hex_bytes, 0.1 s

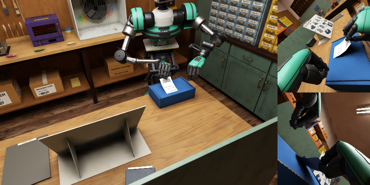R 131 659 1068, -21 44 -87, 21 -85 -48, 0, tips 16 37 123, 20 48 125, 4 49 125, -12 47 122, -28 49 110. L 277 649 1039, -19 96 -21, 67 28 69, 0, tips 13 -43 122, 22 -50 125, 3 -50 126, -13 -51 122, -28 -53 109. Base. Camera 1584, -4 58 81, 100 6 0

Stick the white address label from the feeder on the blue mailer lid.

80A7B780C800800800FFF800800800800800800800800800800800800800800800800800800800800800FF6800800800800800800800800800800800800800800800800800800
